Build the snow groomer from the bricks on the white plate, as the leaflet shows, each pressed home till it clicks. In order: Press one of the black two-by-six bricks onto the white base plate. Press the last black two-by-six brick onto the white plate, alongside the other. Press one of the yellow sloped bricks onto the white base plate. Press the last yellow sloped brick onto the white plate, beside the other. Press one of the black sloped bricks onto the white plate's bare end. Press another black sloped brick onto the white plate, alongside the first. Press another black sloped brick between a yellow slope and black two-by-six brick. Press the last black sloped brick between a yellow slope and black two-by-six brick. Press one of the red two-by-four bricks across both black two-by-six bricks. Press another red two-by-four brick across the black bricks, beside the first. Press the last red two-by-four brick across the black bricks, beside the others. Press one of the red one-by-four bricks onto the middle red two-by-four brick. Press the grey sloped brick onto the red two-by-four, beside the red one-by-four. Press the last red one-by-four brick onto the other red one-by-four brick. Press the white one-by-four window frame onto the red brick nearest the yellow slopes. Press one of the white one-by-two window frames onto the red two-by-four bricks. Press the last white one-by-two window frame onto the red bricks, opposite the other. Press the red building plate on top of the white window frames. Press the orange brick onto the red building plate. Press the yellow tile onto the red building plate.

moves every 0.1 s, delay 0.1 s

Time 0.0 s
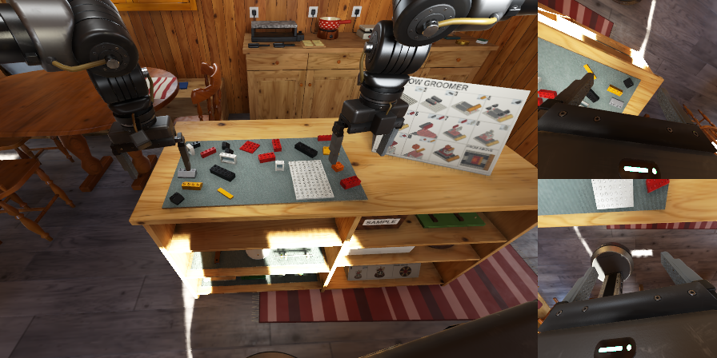C545 R550582347500600500597500525110e604504318 L437593345500600500403500475110e403513295 E486545

hold
R500498500 L500498500
R500492500e500492500 L500492500e500492500
R500484500e500484500 L500484500e500484500
R500475499e500476500 L500475499e500476500
R500470499e500473499 L500470499e501473499
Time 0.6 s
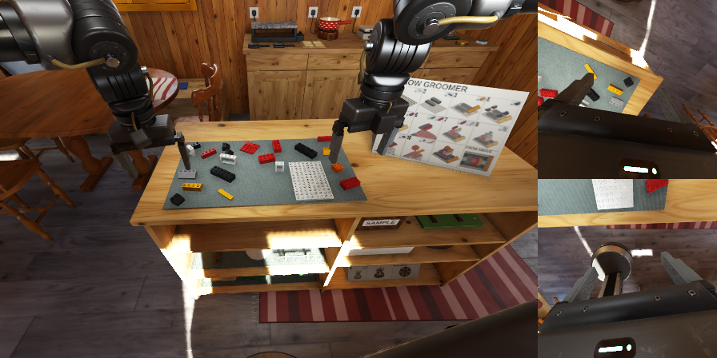C545 R550581347500600500597500525110e604502318 L437592345500600500403500475110e403512294 E486545

R500470499e500473499 L500470499e501473499
R500473500e500474499 L500473500e501474499
R500476500e500476500 L500477500e500476500
R500477500e500476500 L500477500e500476500
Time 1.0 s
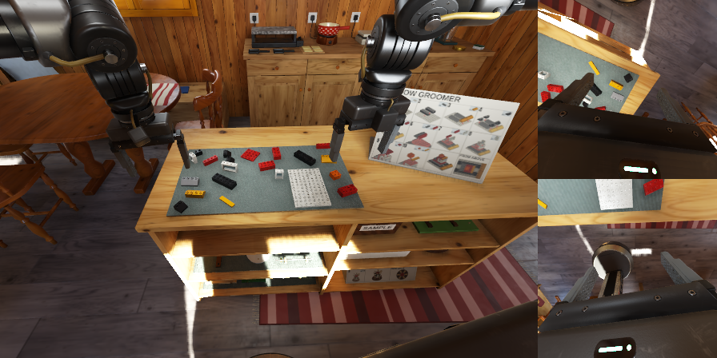C545 R550580347500600500597500525110e604502318 L437591345500600500403500475110e403511294 E486545

R500477500e500477501 L500477500e500477500
R500476500e500476500 L500476500e500477500
R500477500e500477500 L500477500e500477500
R500482500e500479501 L500482500e499480501
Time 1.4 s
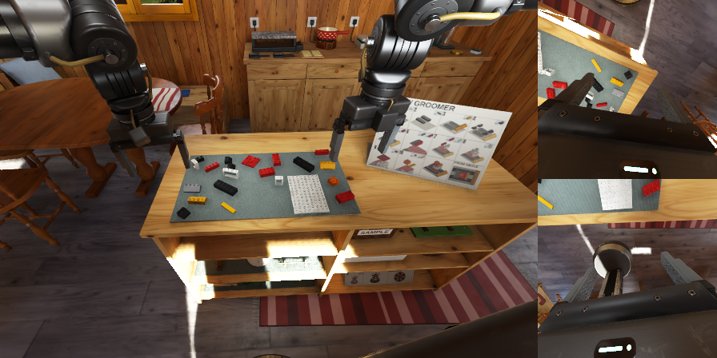C545 R550580347500600500597500525110e604502318 L437591345500600500403500475110e403511294 E486545

R500490500e501486502 L500490500e498487501
hold
hold
hold
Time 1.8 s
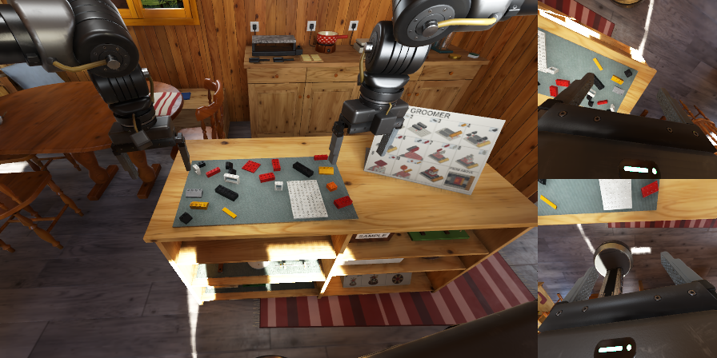C545 R550582347500600500597500525110e604504319 L437593345500600500403500475110e403514295 E486545

hold
hold
B500500499
B502500494
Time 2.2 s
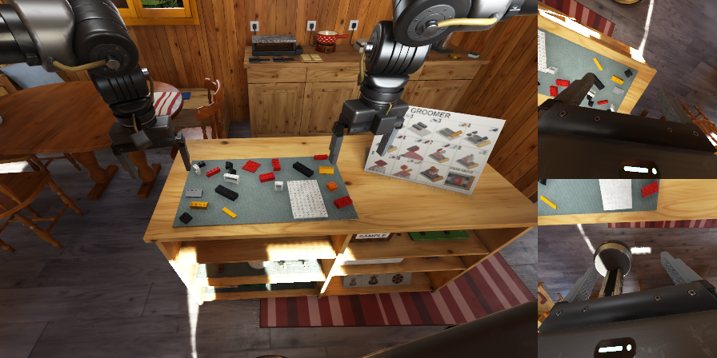C545 R550582347500600500597500525110e604504319 L437593345500600500403500475110e403513295 E486545

B504500486
B506500476
B509500467
R502500500 B511500458
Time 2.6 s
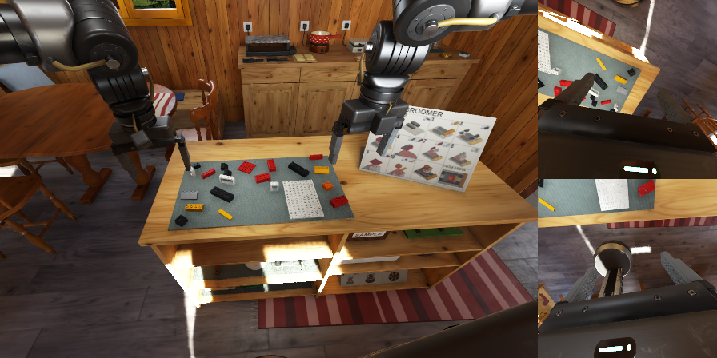C545 R550581347500600500597500525110e606503318 L437593345500600500403500475110e404513297 E486545

R502500500 B514499450
L501500501 B515499443
B517499437
R501500499 B519499431
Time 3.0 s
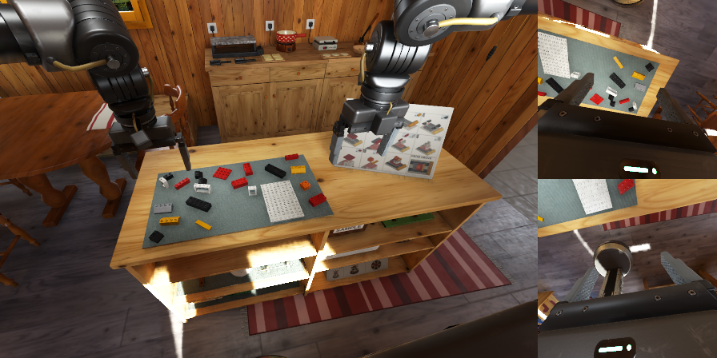C545 R551582347500600500597500525110e607504317 L437593345500600500403500475110e405513298 E486545

L502499500 B521499425
B522498420
B522498418
B523498416
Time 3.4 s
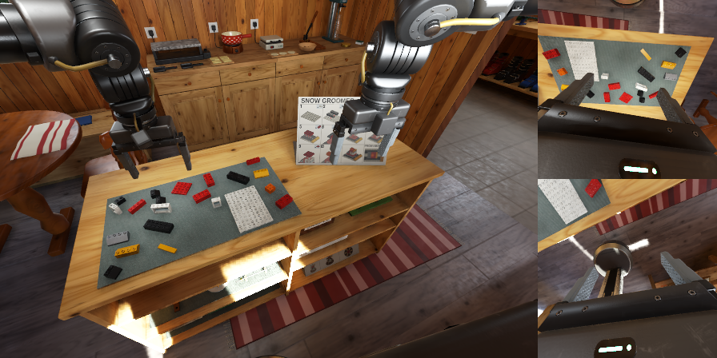C545 R551582347500600500597500525110e608504316 L438593345500600500403500475110e406513299 E486545

B523498415
B523498414
B523498415
B523498415
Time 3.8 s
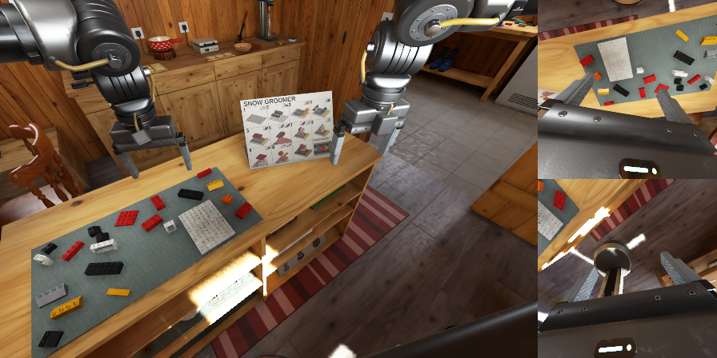C545 R551582347500600500597500525110e608504316 L438593346500600500403500475110e406513299 E486545

R501500500 B522498419
B521498424
B520498428
B519498432
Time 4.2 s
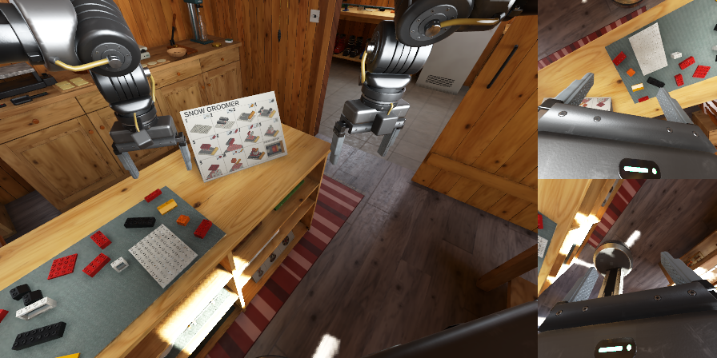C545 R551582347500600500597500525110e605504318 L437593345500600500403500475110e404513295 E486545

B516499440
L499500499 B514499447
R499499499 B513499453
B511499461
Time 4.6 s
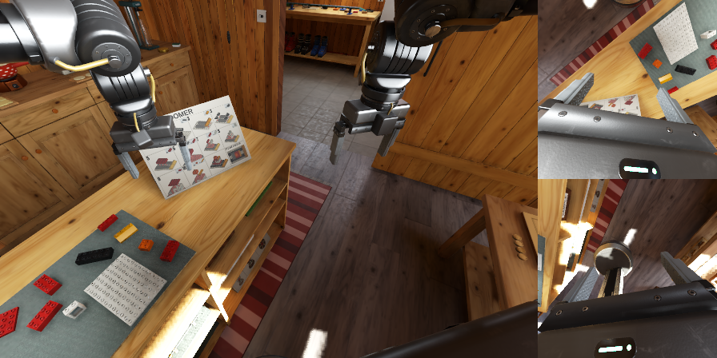C545 R551582347500600500597500525110e606504317 L437593345500600500403500475110e404513297 E486545

B508499471
R498500500 L499500499 B505499480
R498499499 B503499488
R498499499 L498499498
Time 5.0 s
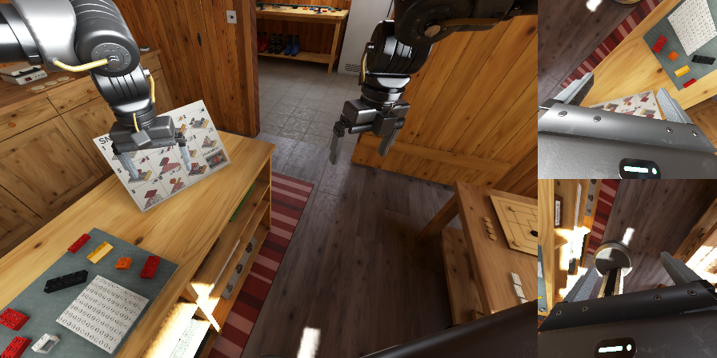C545 R550582347500600500597500525110e604504318 L437593345500600500403500475110e403513295 E486545

hold
hold
hold
hold
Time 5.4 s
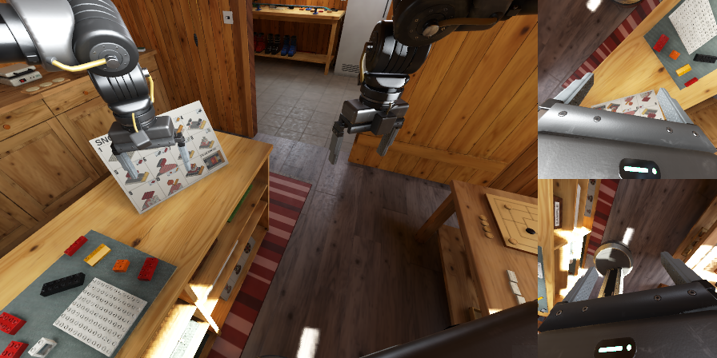C545 R550581347500600500597500525110e605504319 L437592345500600500403500475110e403513295 E486545

B500500500 E508499
E531498
E565496
E598494
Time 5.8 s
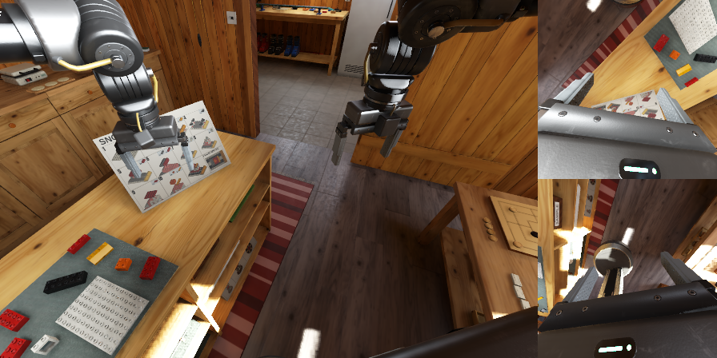C544 R557582344500600500598500520110e609504312 L444593349500600500402500480110e407513300 E490544

E619492
E623492
E607493
E575495
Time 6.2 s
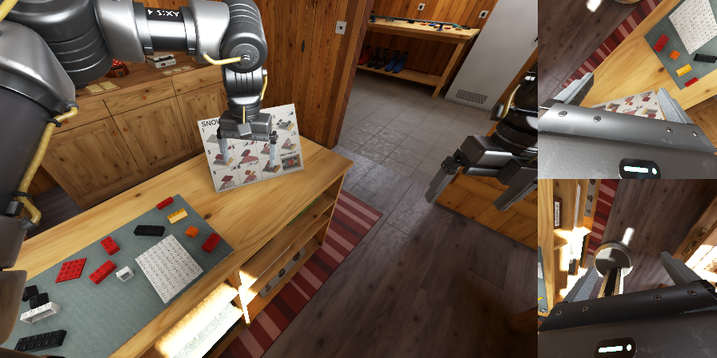C542 R608582301500600500595500468110e637504247 L512593362500600500405500532110e456514338 E520543

hold
hold
hold
hold
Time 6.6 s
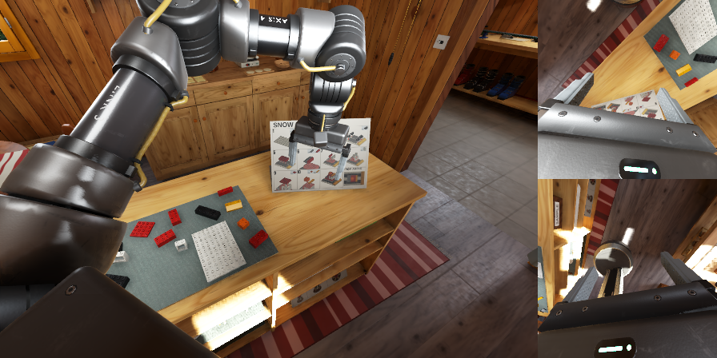C542 R617583285500600500589500455110e638505228 L531593359500600500411500545110e472514344 E528542

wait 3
L499500500
L498502503500502500500
L494505506500505499500
L490509511499508498500
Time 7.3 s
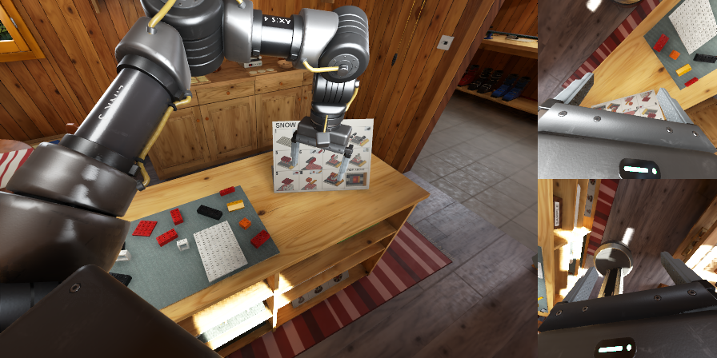C542 R617583285500600500589500454110e638505227 L531594359500600500412500547110e471515344 E528542

L485512516499512498500e482513511
L481516520499515497500e479518514
L476520523499518497500e473521515
L470524526500520496500e468521515
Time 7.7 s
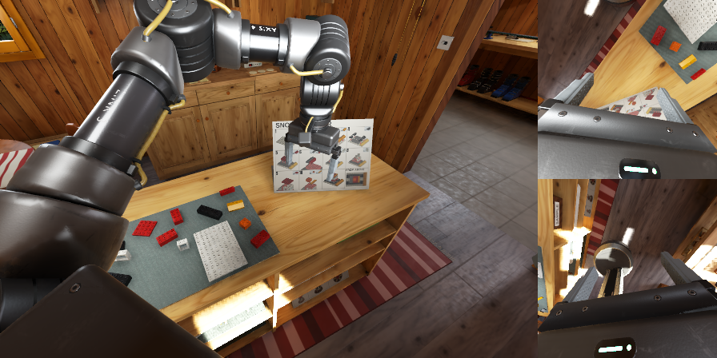C542 R617583285500600500589500454110e638505227 L525599365503600498421503561110e463521349 E528542

L465528528501522497500e465526515
L459532528501524497500e461528514
L454535528501526497500e458530512
L449537527502527497500e455530509
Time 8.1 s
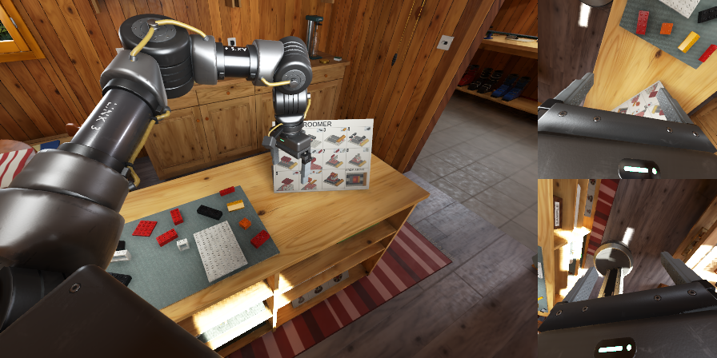C542 R617583285500600500589500454110e638505227 L509612377507600497446506584110e449531354 E528542

L444539525503528498500e452530506
L440540521503528499500e452531503
L438539517503527500500e454531500
L437539514503526501500e455529497
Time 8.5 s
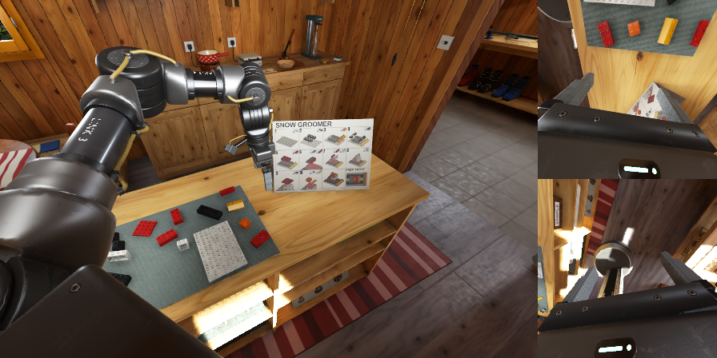C542 R617583285500600500589500454110e638505227 L490625384508600497476505597110e431543355 E528542

L437537511504525502500e455525493
L438535507503524502500e458522491
L441532503503522503500e460521490
L445527500502519503500e464518489
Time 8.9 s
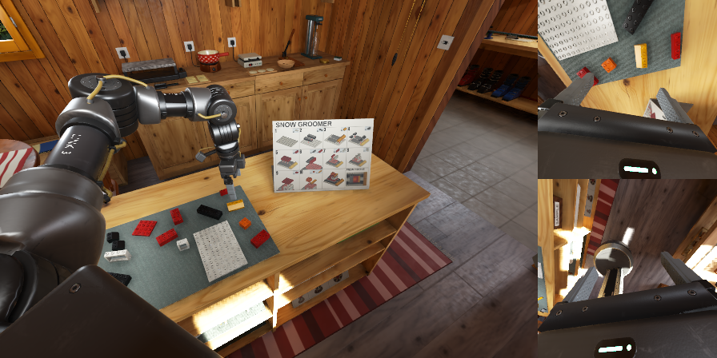C542 R617582285500600500589500454110e638504227 L466639388506600499508501600110e415551352 E528542

L451523498502517503500e470515488
L457520497501515503500e474511490
L466514497501512503500e480508492
L475511497500508502500
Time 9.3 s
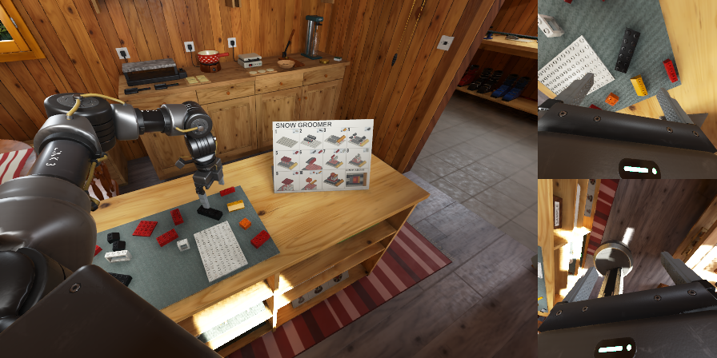C542 R617583285500600500589500454110e638505227 L448648387502600500530500595110e405557348 E528542

L485505498500505501500
L493502499500502501500
L499501500
L501500500
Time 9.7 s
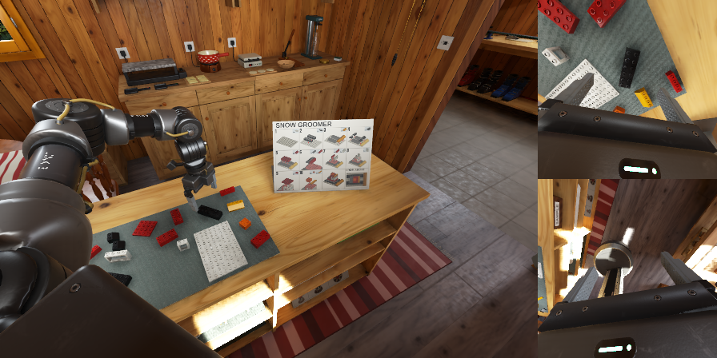C542 R617583285500600500589500454110e638505227 L442650386500600500536500593110e403557347 E528542

hold
hold
L500513500500500500460
L500526500500500500460
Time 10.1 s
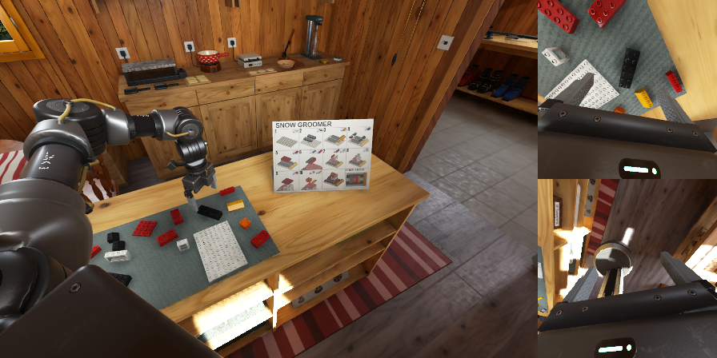C542 R617583285500600500589500454110e638505227 L442650386500600500536500593110e403558347 E528542

L499532500500500500460
L500525500500500500460
L500514500501500500462
hold
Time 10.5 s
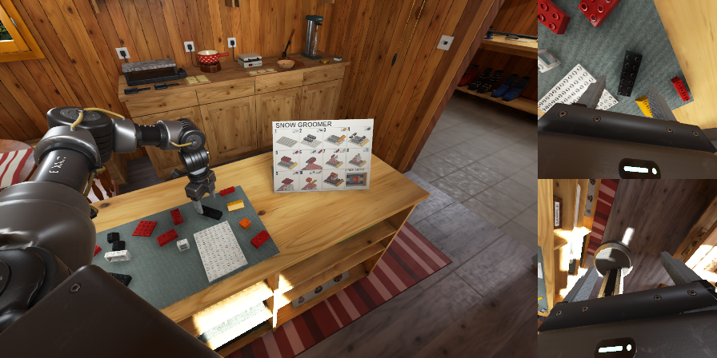C542 R617583285500600500589500454110e638505227 L442661386500600500536500593050e405563347 E528542

hold
hold
hold
hold
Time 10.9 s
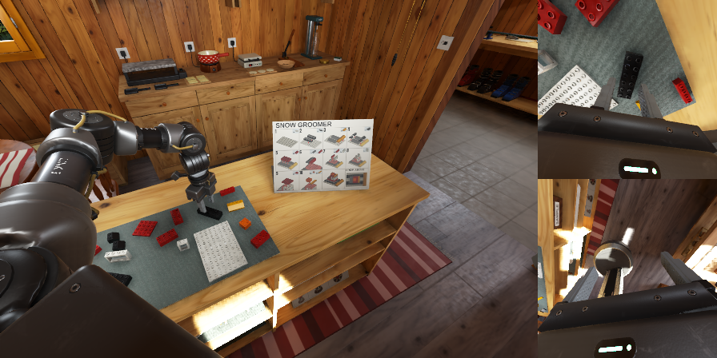C542 R617583285500600500589500454110e638505227 L442661386500600501536500593041e405563348 E528542

hold
hold
hold
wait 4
L501508501
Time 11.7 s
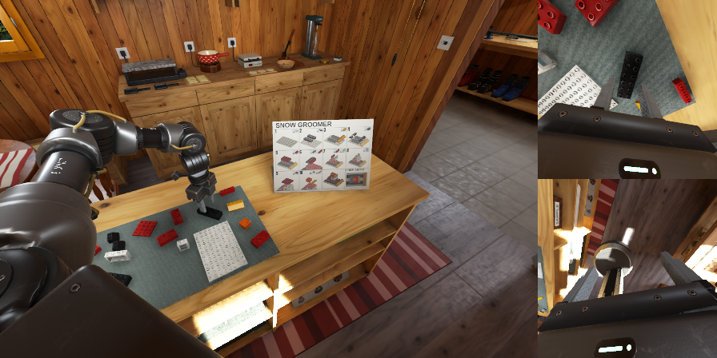C542 R617583285500600500589500454110e638505227 L442661386500600501536500593041e405563348 E528542

L502516501499499499500
L501521501
L500519501
L500516501
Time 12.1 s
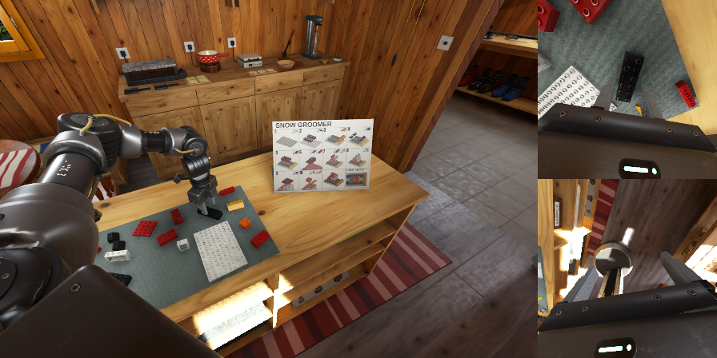C542 R617583285500600500589500454110e638505227 L442667387501600500535500594041e407567348 E528542

L500513499
L500508499
L500504499
hold
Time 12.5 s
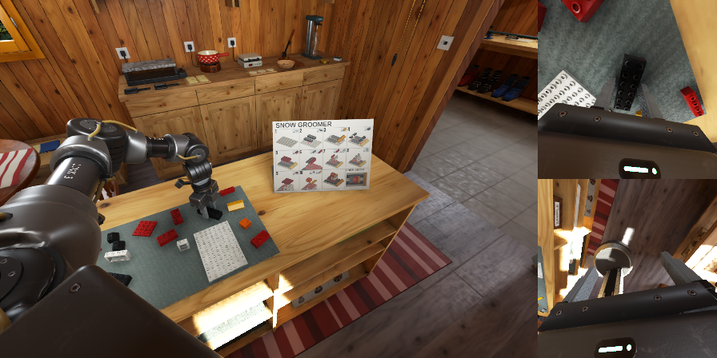C542 R617583285500600500589500454110e638505227 L442671387501600499535500594041e408569348 E528542

hold
L500500500
hold
hold
L500500500500500500479
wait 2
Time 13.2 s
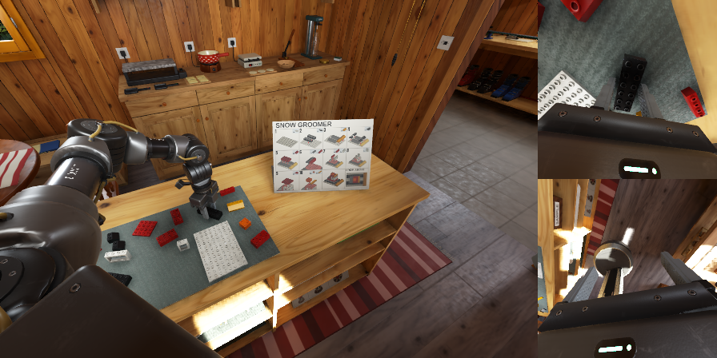C542 R617583285500600500589500454110e638505227 L443671387501600500535500594031e408569348 E528542

hold
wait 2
L501492493500504500500
L502485484501509501500
L504482470501516500500
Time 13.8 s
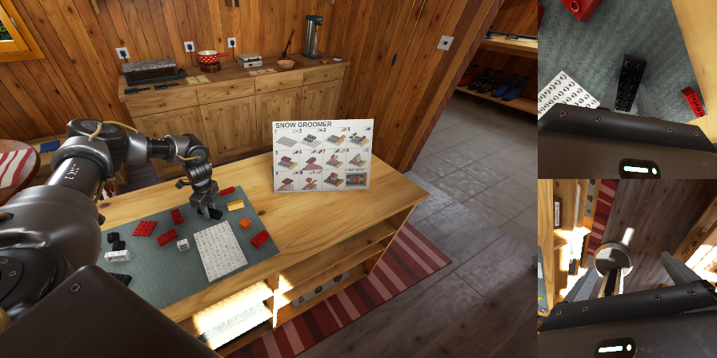C542 R617583285500600500589500454110e638505227 L443670385500600500538500593030e406567347 E528542

L506487458500521500500
L509493446499528500500e483492492
L510498439499532500500e486494493
L510500441499531500500
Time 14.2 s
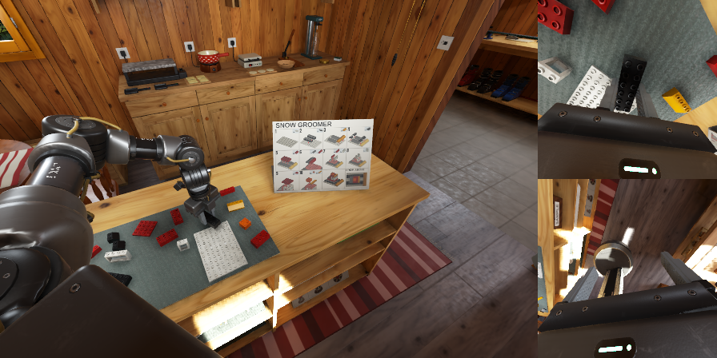C542 R617583285500600500589500454110e638505227 L446665366500600501568500573030e399564344 E528542

L508501448499527500500
L506504461499520500500
L504507473500514500500
L502506486500507500500
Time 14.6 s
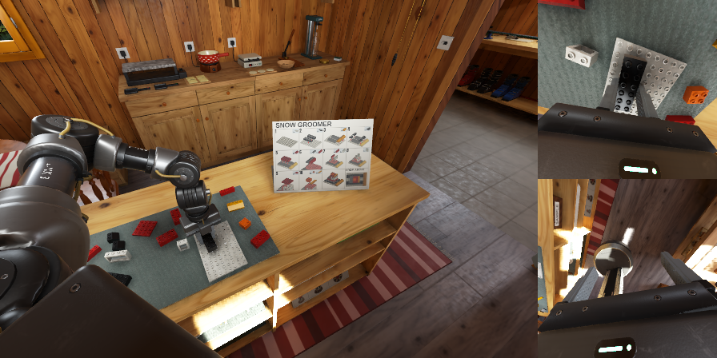C542 R617583285500600500589500454110e638505227 L449666351500600500585500552030e397565343 E528542

hold
L500501499
hold
hold
hold
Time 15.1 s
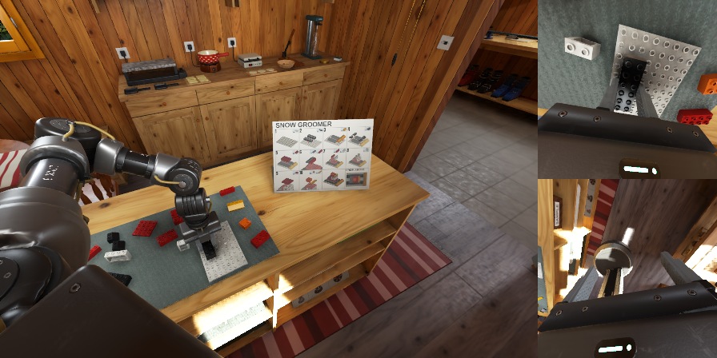C542 R617583285500600500589500454110e638505227 L449668349500600500587500549030e398566343 E528542

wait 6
L500501501
L501502501
L501504501
L501506500
L500509500
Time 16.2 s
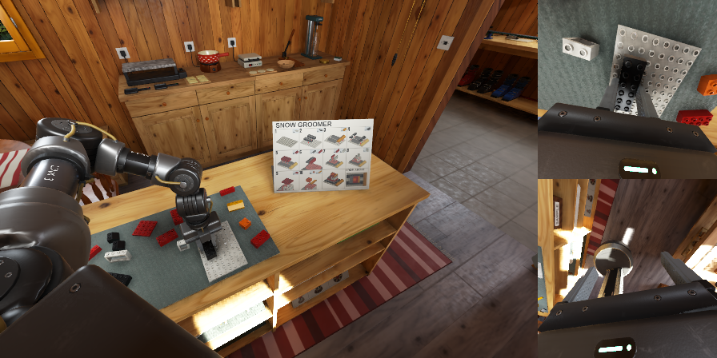C542 R617583285500600500589500454110e638505227 L449669349500600500587500549030e398567344 E528542

L500512500
L500515500
L499518500
hold
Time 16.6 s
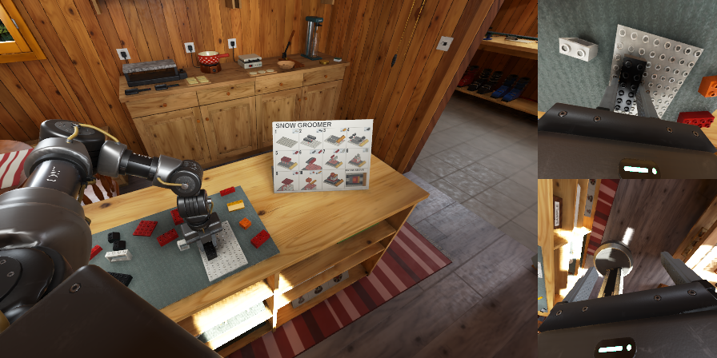C542 R617583285500600500589500454110e638505229 L449670350500600500587500549030e398568345 E528542

hold
L499508500
L499502500
L500501500
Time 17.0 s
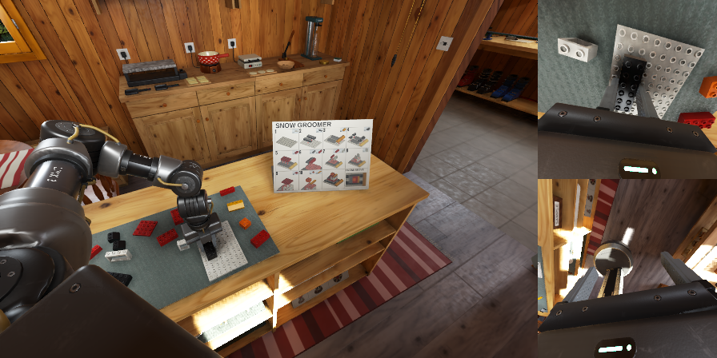C542 R617583285500600500589500454110e638505228 L449670349500600500587500549030e398568344 E528542

hold
L500501499
hold
hold
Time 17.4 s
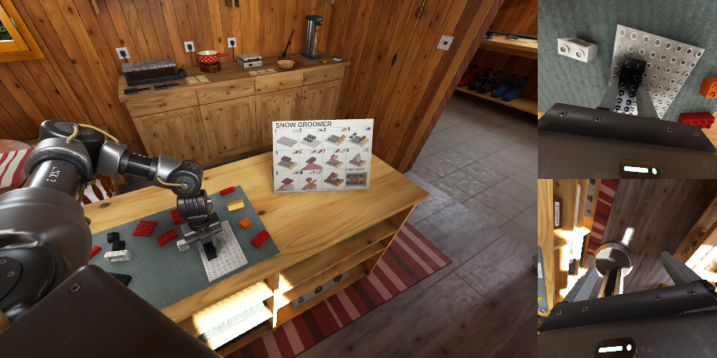C542 R617582285500600500589500454110e638505227 L449670349500600500587500549030e398568344 E528542

L500501500500500500511
hold
hold
hold
hold
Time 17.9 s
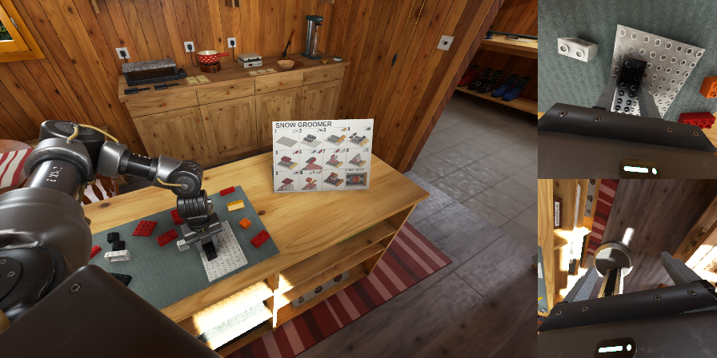C542 R617583285500600500589500454110e638505227 L449670349500600500587500549041e399568344 E528542

L500494500
L500487500
L495479498500498500500
L488475495500495500500
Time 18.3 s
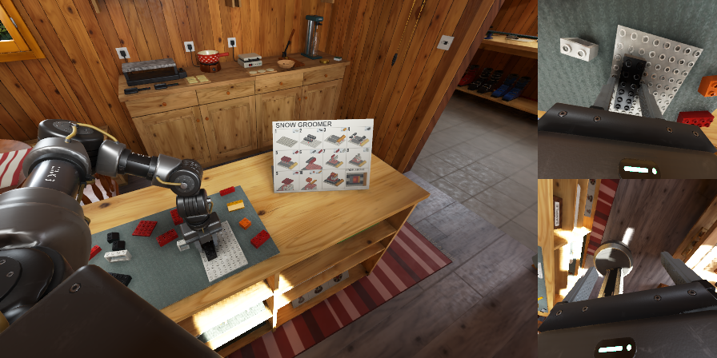C542 R617583285500600500589500454110e638505227 L449667349500600500587500549041e397566343 E528542

L475480490500490500500
L463489484500485500500
L449498478499479500500
L438500474499475500500
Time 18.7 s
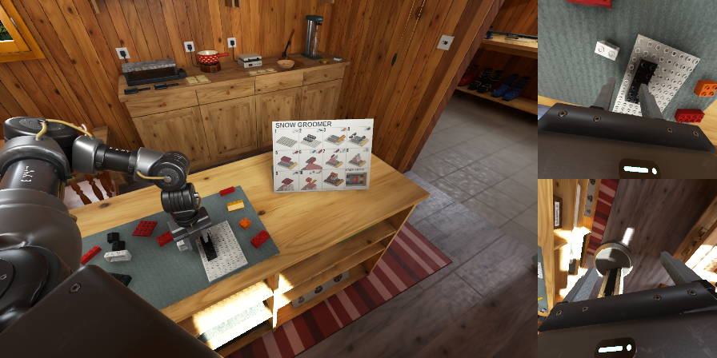C542 R617583285500600500589500454110e638505227 L439661344500600501579500561041e384563334 E528542

L431501471500472500500
L429500470500471500500
L430500470500471500500
L431500471500471500500e460493424
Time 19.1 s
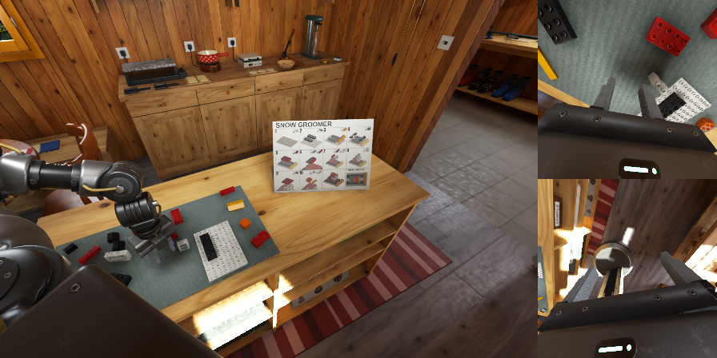C542 R617583285500600500589500454110e638505227 L414661333500600500552500586041e364560308 E528542

L435500473500474500500e468494428
L443500476500476500500e477497436
L456500481500482500500
L468501486500487501500
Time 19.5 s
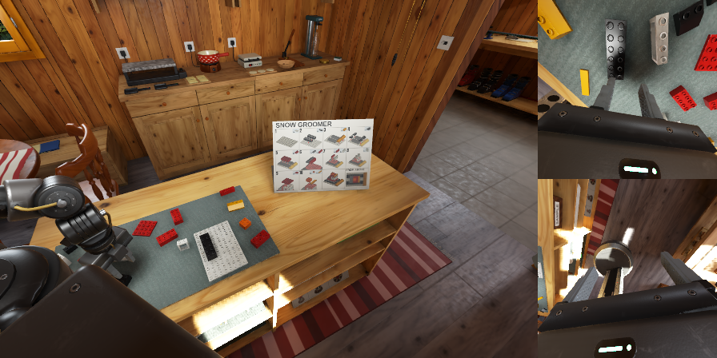C542 R617582285500600500589500454110e638505227 L390661323501600500520500598041e354558284 E528542

L481501492500492501500
L492501497
hold
hold
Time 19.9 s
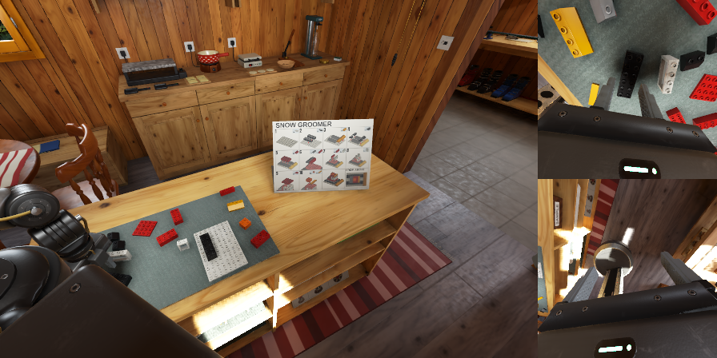C542 R617583285500600500589500454110e638505227 L383661320500600500511500599041e353558279 E528542

hold
L500508501
L500515503
L500519503
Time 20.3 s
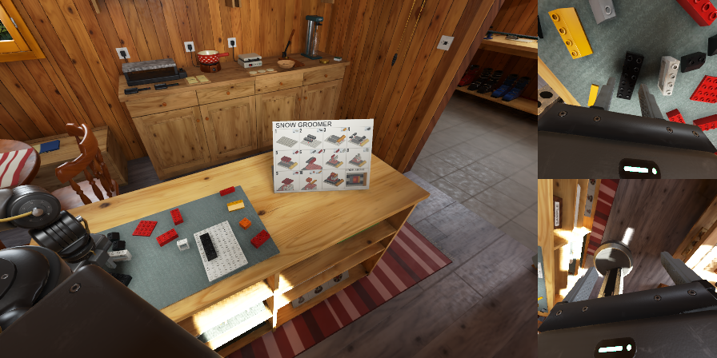C542 R617583285500600500589500454110e638505227 L383664321500600500511500599041e354558281 E528542

L500518502
L499516500
L500512499500501500500
L500508499
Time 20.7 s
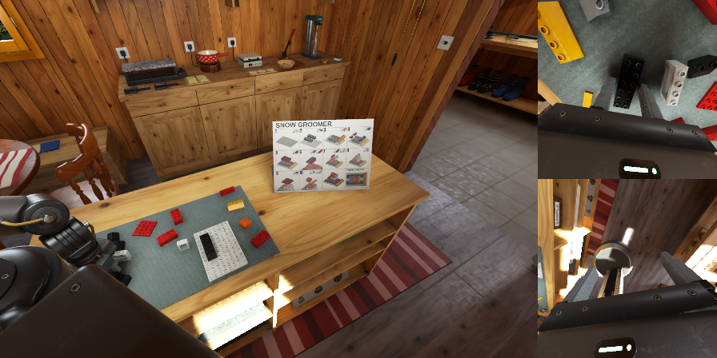C542 R617583285500600500589500454110e638505227 L383670321500600500511500599041e355559285 E528542

hold
L500502500
hold
hold
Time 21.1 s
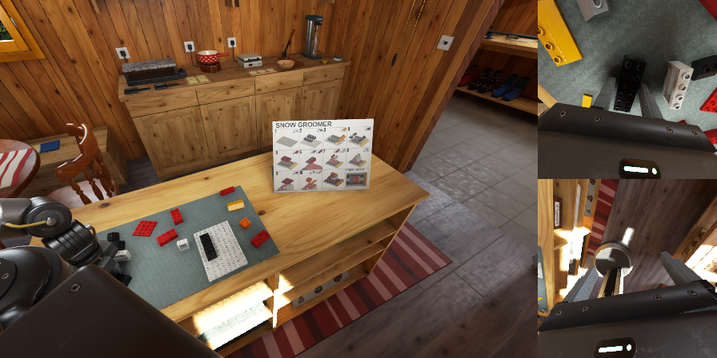C542 R617583285500600500589500454110e638505227 L383671321500600500512500599041e355559286 E528542

hold
L500500500500500500479
hold
hold
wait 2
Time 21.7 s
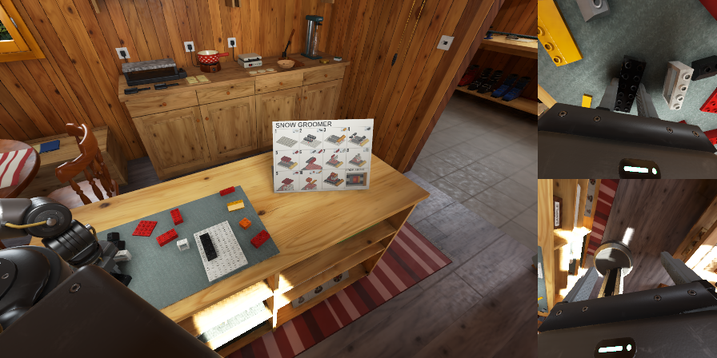C542 R617583285500600500589500454110e638505227 L383671321500600500512500599030e355559286 E528542

hold
L508492503500502500500
L517483507500505500500e500500503
L532471514500510500500e503501512
L544466519500515500500e509503526
L557474525499519500500
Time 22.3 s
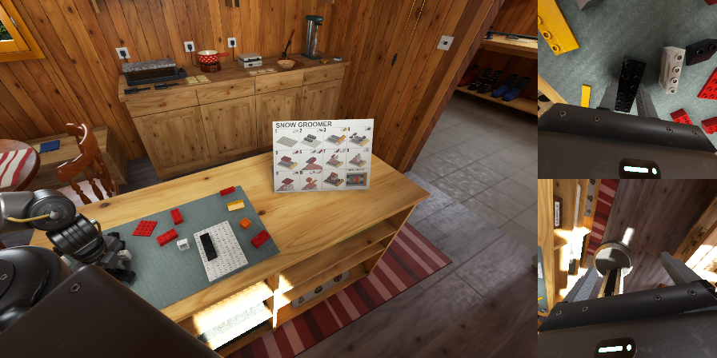C542 R617583285500600500589500454110e638505227 L391664325500600501520499598030e356560290 E528542

L565488529499522500500
L571497531499524500500
L572500531500525500500
L571500530500524499500
